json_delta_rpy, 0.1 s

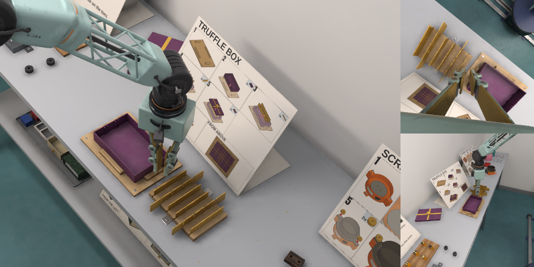R 901 -302 76, -1 0 -100, -47 88 1, 15. Camera 188 -1094 1491, 47 44 -77, 75 -66 8

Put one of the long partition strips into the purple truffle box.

{"arm": {"position": {"x": 0.0, "y": -9.1, "z": -0.6}, "rotation": {"roll": -0.1, "pitch": -0.1, "yaw": -4.0}}}
